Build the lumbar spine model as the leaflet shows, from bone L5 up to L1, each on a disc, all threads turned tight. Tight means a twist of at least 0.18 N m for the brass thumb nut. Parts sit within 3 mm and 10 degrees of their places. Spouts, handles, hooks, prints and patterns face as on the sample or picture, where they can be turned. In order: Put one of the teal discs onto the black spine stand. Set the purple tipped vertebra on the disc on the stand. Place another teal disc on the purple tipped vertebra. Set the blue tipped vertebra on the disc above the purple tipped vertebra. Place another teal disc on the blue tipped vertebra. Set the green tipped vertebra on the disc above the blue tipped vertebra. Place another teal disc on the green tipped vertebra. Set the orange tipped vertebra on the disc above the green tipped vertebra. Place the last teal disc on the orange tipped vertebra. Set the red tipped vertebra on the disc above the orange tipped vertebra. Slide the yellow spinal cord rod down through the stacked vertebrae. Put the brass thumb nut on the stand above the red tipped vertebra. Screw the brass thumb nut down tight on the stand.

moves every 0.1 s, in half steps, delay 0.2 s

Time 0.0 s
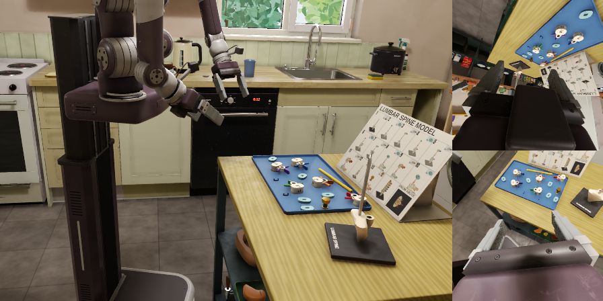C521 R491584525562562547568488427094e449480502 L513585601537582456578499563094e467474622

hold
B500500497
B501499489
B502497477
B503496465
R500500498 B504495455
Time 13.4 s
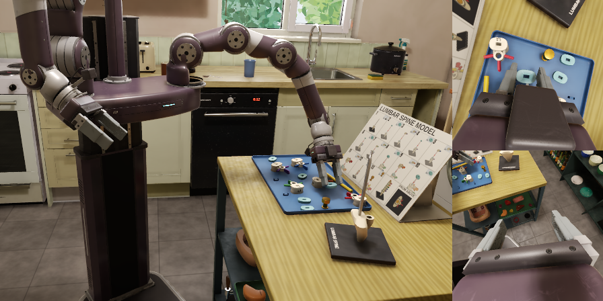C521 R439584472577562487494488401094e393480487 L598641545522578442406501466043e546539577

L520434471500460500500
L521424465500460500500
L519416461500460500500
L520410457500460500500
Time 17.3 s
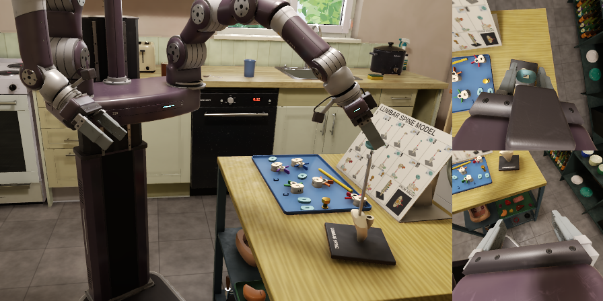C521 R438584472577562487494488401094e393480487 L599580480562578493489500401043e517505527

hold
L500498502
L502502500
L502506500
L502508500
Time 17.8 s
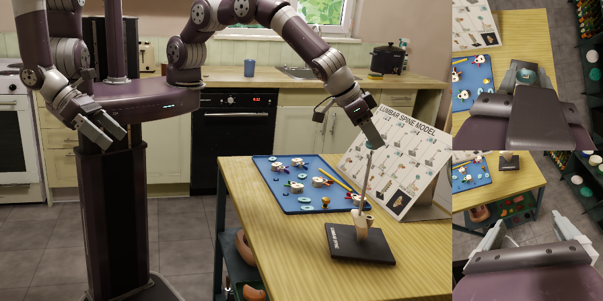C521 R438584472577562487494488401094e393480487 L599580480562578493489500401043e517506527

L500508502
L498508502
L498508502
L498508502
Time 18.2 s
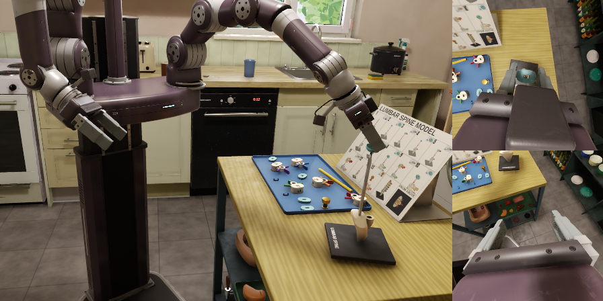C521 R438584472577562487494488401094e393480487 L600583480562578493489500401043e518507526

L498510502
L498510502
L498510500
L498510500
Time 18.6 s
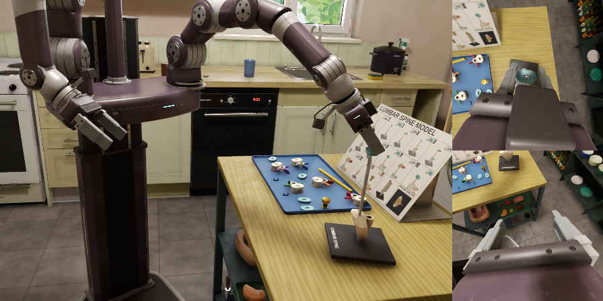C521 R438584472577562487494488401094e393480487 L600585480562578493489500401043e518509526

L498510502
L498508502
L498508502
L498508502
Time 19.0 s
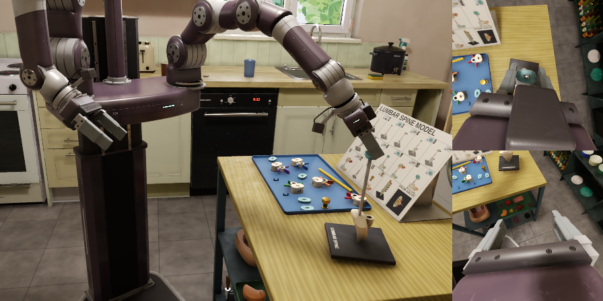C521 R438584472577562487494488401094e393480487 L600587480562578493489500401043e519510526

L498508502
L498508500
L498506500
hold
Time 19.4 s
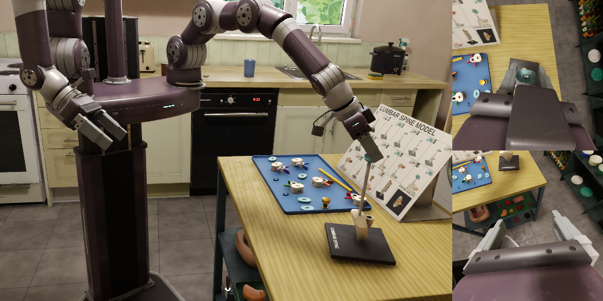C521 R438584472577562487494488401094e393480487 L600590480562578493489500401043e519511525

L498498502
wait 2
L498510502
L498524502
L498546502
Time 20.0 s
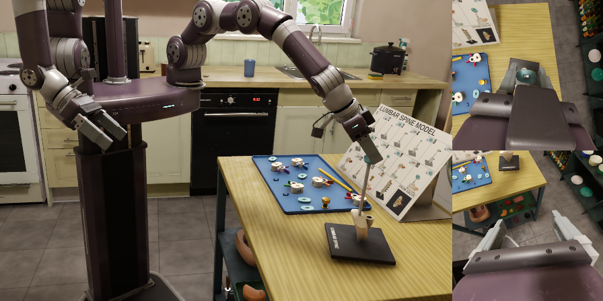C521 R438584472577562487494488401094e393480487 L600590480562578493489500401043e519512525

L498562500
L498572500
L498570502
L498570502
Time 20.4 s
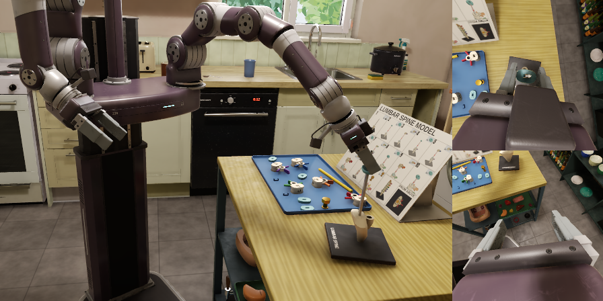C521 R438584472577562487494488401094e393480487 L600601480562578493489500401043e521520523

L498570502
L498572502
L498570502
L498558502
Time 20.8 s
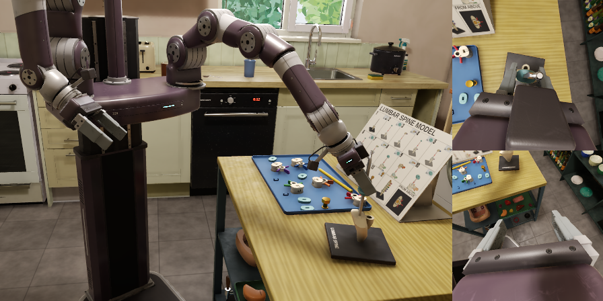C521 R438584472577562487494488401094e393480487 L600618480562578493489500401043e523532522

L498544500
L498528500
Re500500498 L498518502500502498516e495530505
Re499500496 L498506502e495520505
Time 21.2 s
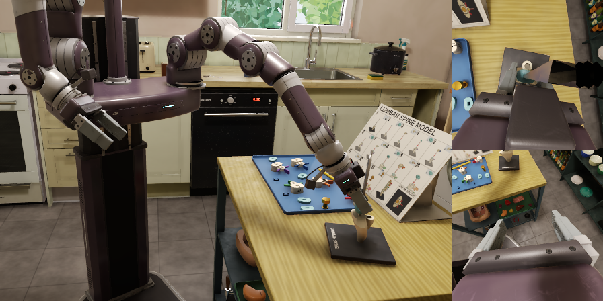C521 R438584472577562487494488401094e393480487 L600629480562578493489500401043e524541521

L498500502500500500500
hold
hold
hold
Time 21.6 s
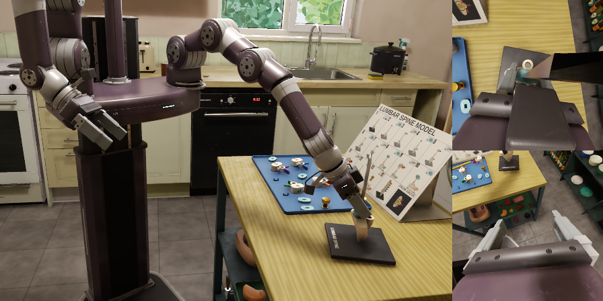C521 R438584472577562487494488401094e393480486 L600630480563578493489500401046e523543522

hold
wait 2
L486490502
L472484504
L453472507
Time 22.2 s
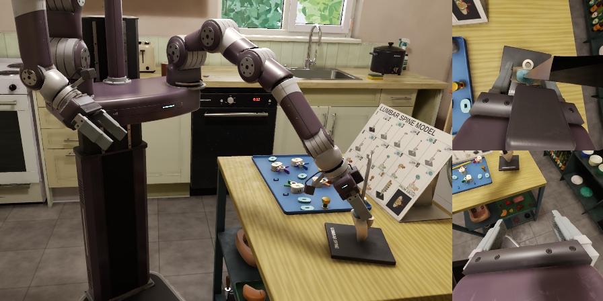C521 R439584472577562487494488401094e393480486 L599629480563578493488500401059e523542522

L440466515500502500500
L439470537500508500500
L448484562500514500500
L460500589500522500500
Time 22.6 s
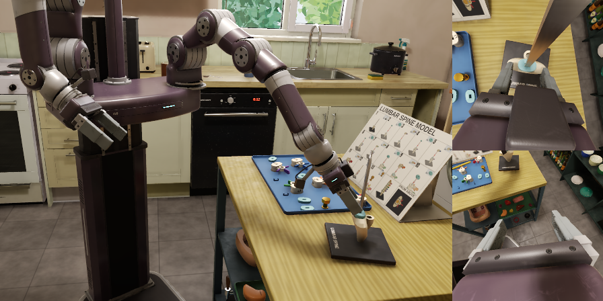C521 R438584472577562487494488401094e393480486 L588624483563577491486500401059e516532525

L470510599500526502500
L479512588500522502500
L485508565500516502500
L489506550500512500500
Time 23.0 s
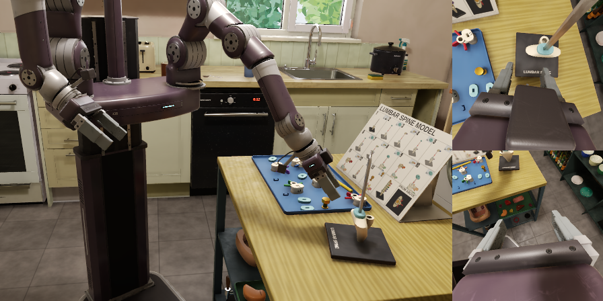C521 R438584472577562487494488401094e393480486 L582624499561577482472500404059e510529541

L489506548502510500500
L489506550502510500500
L488506554500510500500
L486506555500512500500
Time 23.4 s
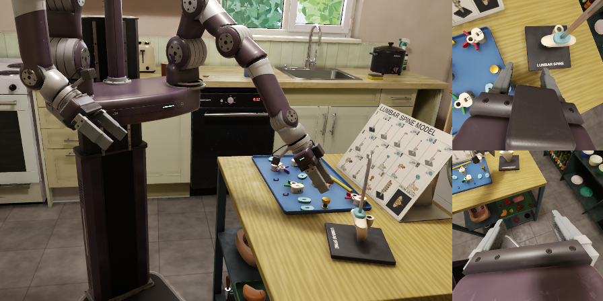C521 R438584472577562487494488401094e393480486 L580626510559577477463501407059e507529549

L485504553500512500500
L485506561500514500505e520480529
Re501500510 L482510584500516500500e536472539
Re500502516 L476514600500518502500e552472553
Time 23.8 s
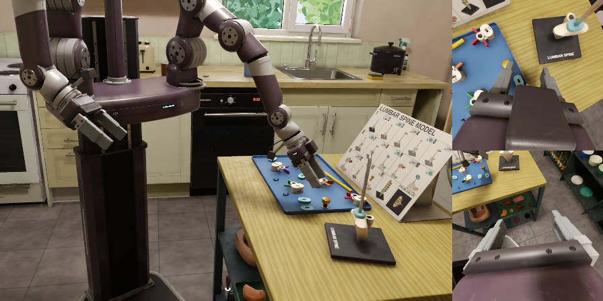C521 R438584472577562487494488401094e393479486 L578627521557577472455501411061e510525555

L472514609500520502500
L474512611500518500500
L472514609500516500500
L474512609502516500503
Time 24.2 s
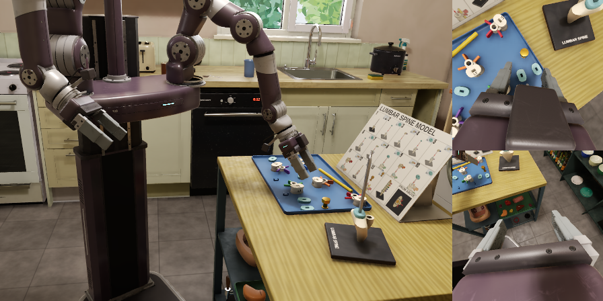C521 R439584472578562487494488401094e393480487 L573630542552578465444500417064e518521568

L475512609502514500500
L476514611502512500500
L476514611502510500500
L476514613502510500500
